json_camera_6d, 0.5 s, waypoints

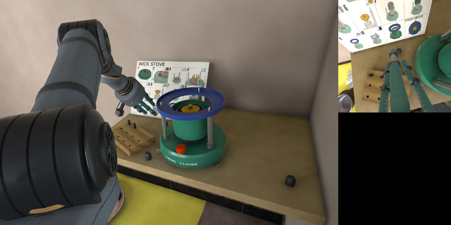R -84 -13 910, 38 39 84, 91 -34 -25, 44. Base. Camera 523, -11 -88 -46
{"arm": {"position": [-0.084, -0.013, 0.910], "rotation": [-0.185, -0.855, 0.484, 0.905, -0.339, -0.255], "gripper": 0.044}, "base": [0.000, 0.000, 0.000]}

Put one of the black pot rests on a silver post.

{"arm": {"position": [-0.026, 0.028, 0.973], "rotation": [-0.226, -0.889, 0.398, 0.888, -0.356, -0.291], "gripper": 0.044}, "base": [0.000, 0.000, 0.000]}
